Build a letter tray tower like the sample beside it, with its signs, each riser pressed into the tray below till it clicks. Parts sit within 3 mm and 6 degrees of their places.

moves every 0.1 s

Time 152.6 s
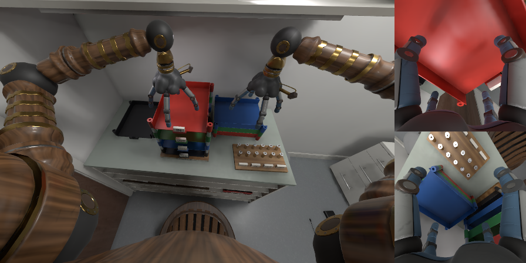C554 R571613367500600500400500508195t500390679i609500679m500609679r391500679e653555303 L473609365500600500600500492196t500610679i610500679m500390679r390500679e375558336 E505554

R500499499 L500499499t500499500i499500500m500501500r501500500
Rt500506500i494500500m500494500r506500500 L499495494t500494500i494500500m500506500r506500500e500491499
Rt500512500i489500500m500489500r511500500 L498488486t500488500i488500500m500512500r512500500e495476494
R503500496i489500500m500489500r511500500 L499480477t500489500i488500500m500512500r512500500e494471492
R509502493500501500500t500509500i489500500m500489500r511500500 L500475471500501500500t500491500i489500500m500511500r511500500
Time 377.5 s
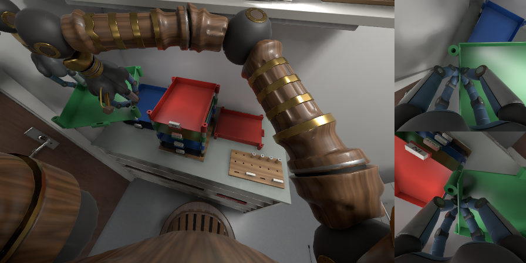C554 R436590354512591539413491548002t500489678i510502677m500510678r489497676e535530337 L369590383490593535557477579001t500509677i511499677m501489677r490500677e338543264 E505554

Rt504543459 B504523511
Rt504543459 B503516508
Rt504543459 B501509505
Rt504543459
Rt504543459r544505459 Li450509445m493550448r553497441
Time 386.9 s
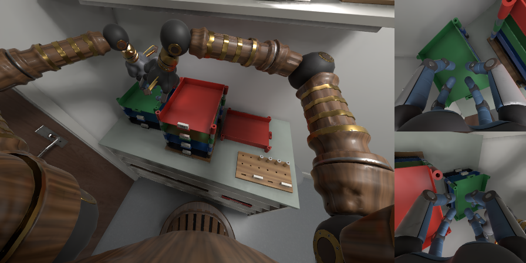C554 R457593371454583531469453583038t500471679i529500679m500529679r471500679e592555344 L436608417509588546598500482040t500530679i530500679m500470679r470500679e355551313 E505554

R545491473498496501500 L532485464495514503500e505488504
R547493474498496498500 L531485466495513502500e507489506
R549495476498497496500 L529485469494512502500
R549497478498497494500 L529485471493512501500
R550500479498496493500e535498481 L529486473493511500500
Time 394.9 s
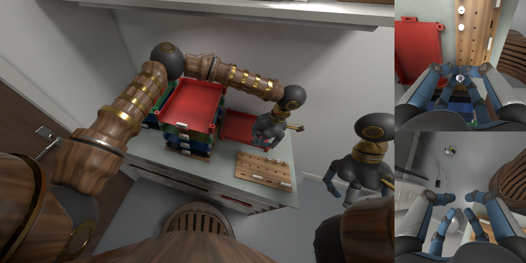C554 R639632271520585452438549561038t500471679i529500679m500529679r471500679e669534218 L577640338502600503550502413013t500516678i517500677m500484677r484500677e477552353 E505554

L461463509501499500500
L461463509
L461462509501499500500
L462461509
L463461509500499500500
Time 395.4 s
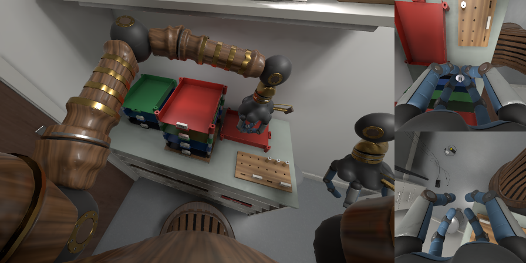C554 R639632271519585452438549561038t500471679i529500679m500529679r471500679e669534218 L557619343503600505551503414013t500516678i517500677m500484677r484500677e454537355 E505554

L464460510500499500500
L464460510501499500500
L463461510
L461463511500499500500
L459466512e462500496
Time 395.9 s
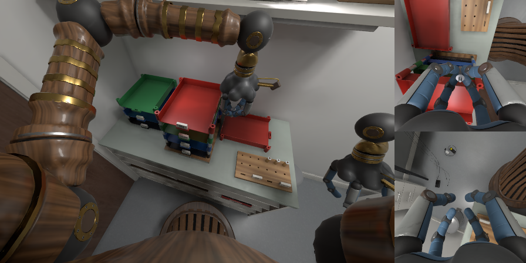C554 R639632271519585452438549561038t500471679i529500679m500529679r471500679e669534218 L536598349504600507553503415013t500516678i517500677m500484677r484500677e431526352 E505554

L456470513501499501500e462512499
L454474515
L453478516501499501500
L451482515
L450486515501499501500
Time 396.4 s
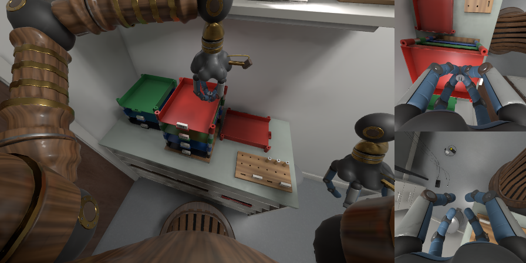C554 R640632271519585452438549561038t500471679i529500679m500529679r471500679e669534218 L511585358504600509554505416013t500516678i517500677m500484677r484500677e407527347 E505554

L449490516501499502500
L449493517501499502500
L448496517
L448499517501499501500
L449502517502499501500t500481488i473500482m500528481r526500483e464500476
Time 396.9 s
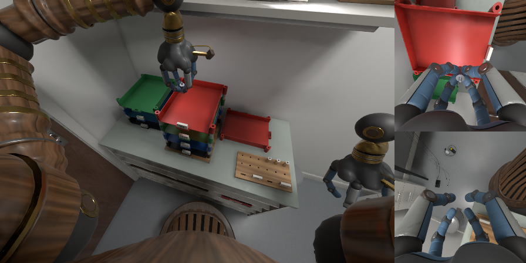C554 R640632271520585452438549561038t500471679i529500679m500529679r471500679e669534218 L483583367502599511555508417013t500516678i517500677m500484677r484500677e384530336 E505554

L449507516502499502500t500479486i470500479m500531478r529500480e465501475
L450511516t500484490i477500485m500524484r522500486e467510478
L452516516501499501500i477500486m500524485r522500487
L454521517501499500500t500482488i474500483m500527482r525500484
L458528517t500480487i471500481m500530480r528500482
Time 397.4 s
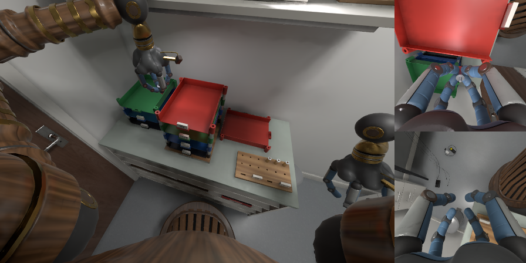C554 R640632271520585452438549561038t500471679i529500679m500529679r471500679e669534218 L457592377501599512556509418013t500516678i517500677m500484677r484500677e365536323 E505554

L462534517500499500500t500482489i474500484m501527483r525500484
L469538518498499500500t500480487i471500481m501530480r528500481
L475540520497499500500t500479486i470500479m500531478r529500480
L480541522495499501500
L485538522494499502500
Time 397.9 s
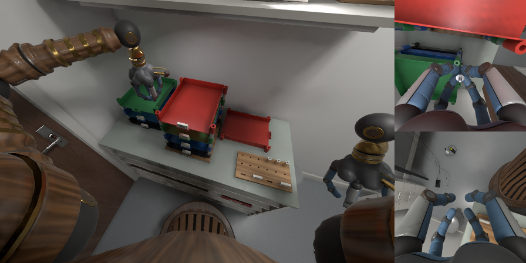C554 R640632271520585452438549561038t500471679i529500679m500529679r471500679e670534218 L442615388501600505557503418013t500516677i516500677m500484678r484500677e359550320 E505554

L491530518495499501500
L495520512497499501500
L498508506499500501500
L499501501
Lt500481488i473500482m501528481r526500483
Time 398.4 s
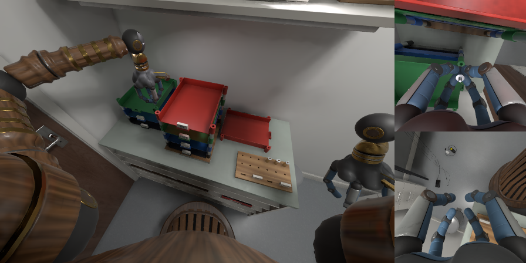C554 R640632271520585452438549561038t500471679i529500679m500529679r471500679e669534218 L440622393500600500558500418013t500516677i516500677m500484678r484500677e362555324 E505554

Lt500485491i479500487m501522486r520500488
L499500499
L498503498
L498507497
L498510497
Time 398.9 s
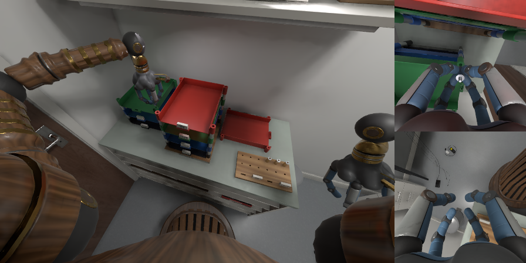C554 R640632271520585452438549561038t500471679i529500679m500529679r471500679e670534218 L439625393500600500558501418013t500517678i517500677m500484678r484500677e361556323 E505554

L499512498
L500512499
L500512499
L499513499500499500500
L499513499
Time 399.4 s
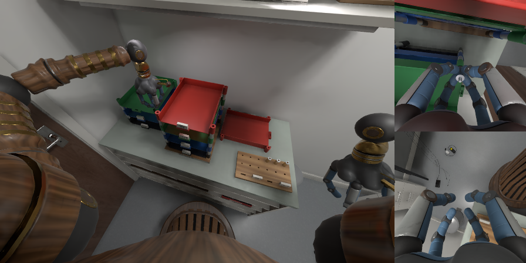C554 R640632271520585452438549561038t500471679i529500679m500529679r471500679e669534218 L439631393500600501558501419013t500516678i517500677m500484677r484500677e361559324 E505554

L499512499t500483490i476500485m500525484r524500485
Lt500481488i473500482m500528481r527500482
Lt500479486i470500479m500531478r530500479
Lt500479487
Lt500484491i477500486m500524485r523500486
L498506499t500495497i492500496m500509496r508500496
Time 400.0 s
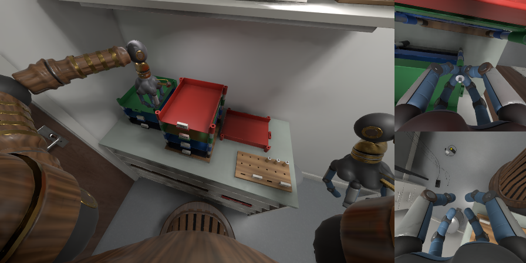C553 R640632272520585452438549561038t500471679i529500679m500529679r471500679e669534219 L439631393500600501558501419013t500516677i516500677m500484677r484500677e361560325 E505554

L498501499t500501500i501500500m500499500r499500500
L499501499t500501500i501500500m500499500r499500500
L499499499t500501500i501500500m500498500r499500500
L499489499t500501500i502500500m500498500r499500500
L499477499t500505500i506500500m500494500r495500500
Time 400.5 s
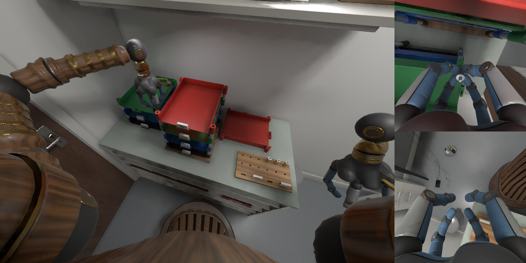C554 R640632271520585452438549561038t500471679i529500679m500529679r471500679e670534218 L440629393500600500558500419019t500519678i519500678m500482678r481500678e361558323 E505554

L499466498t500511499i510500500m500490500r489500500
L497464495500500499500t500512500i509500501m500490501r489500501
L490473486503500498500t500507500r492500501
L481486473507499496500t500501501r497500501e472504467
L474498461510498495500
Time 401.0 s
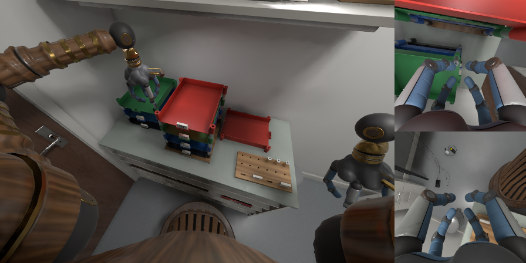C554 R640632271519585452438549561038t500471679i529500679m500529679r471500679e669534217 L435614387503600506559503419040t500531678i529500678m500471678r471500678e354552314 E505554

L472505454511498494500i501500501
L476506451510498493500
L484502452508498493500
L497491459504499495500
L511480468
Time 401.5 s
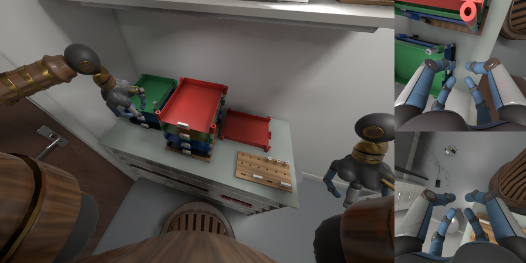C553 R640632272520585452438549561038t500471679i529500679m500529679r471500679e670534219 L427614363513596524563511423039t500530679i530500679m500471678r470500678e337561282 E505554

L524471479497500499500
L533464486494500500500
L538462491493500501500
L542464495493501502500
L544466496492501502500
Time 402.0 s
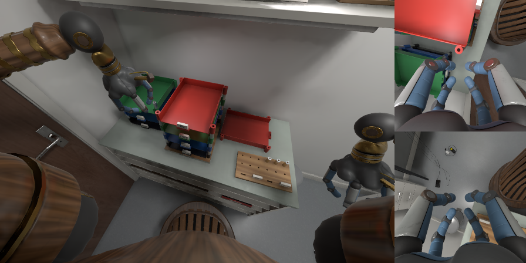C554 R640632272520585452438549561038t500471679i529500679m500529679r471500679e670534219 L444596355512598516562505422039t500530679i530500679m500471678r470500678e344544296 E505554

L546469496492501502500
L548473496493501502500
L549477496494501501500
L550483495495501501500
L551488493495501501500
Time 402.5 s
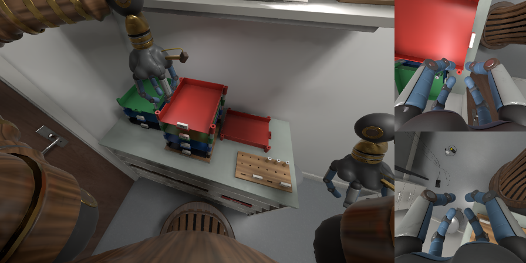C554 R640632271520585452438549561038t500471679i529500679m500529679r471500679e670534218 L471582353508600503561498421039t500529679i530500679m500471678r470500678e367527320 E505554

L552494492496501501500
L552499491497501501500e548498537
L551505489e548510537
L550509488499500501500e549507532
L548513487
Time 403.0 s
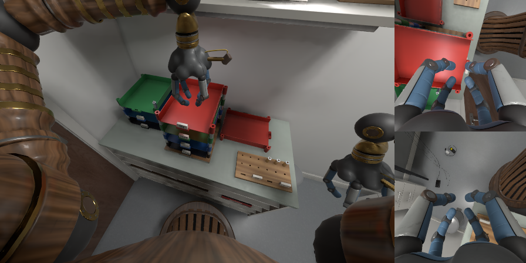C554 R640632271520585452438549561038t500471679i529500679m500529679r471500679e669534218 L500583348504600497561495421039t500529679i530500679m500471678r471500678e394524340 E505554

L548516487500501500500
L547519487
L546521487501501500500
L545524487
L544526488501501499500
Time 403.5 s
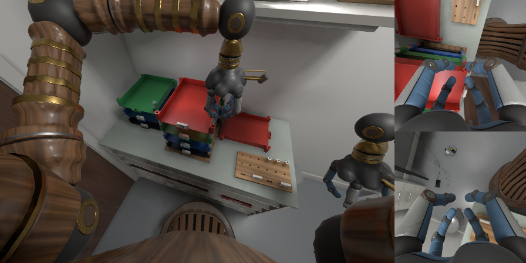C554 R640632271520585452438549561038t500471679i529500679m500529679r471500679e669534218 L527594341502600497560496420039t500529679i530500679m500471678r471500678e422525350 E505554

L542528488501502499500
L541529489
L541530490501501500500
L541532491
L540534492501502499500
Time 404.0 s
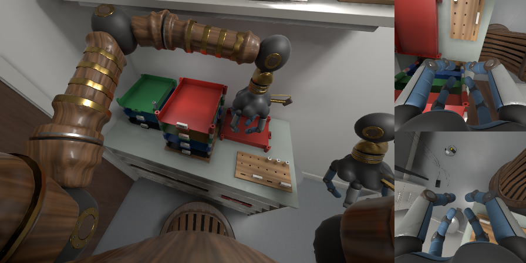C554 R639632271520585452438549561038t500471679i529500679m500529679r471500679e669534218 L551611336500600498558498419039t500529679i530500679m500471678r471500678e448533354 E505554

L538535493501502499500
L537536495501502499500
L536537496501502499500
L536538496501502499500
L535538497501502499500
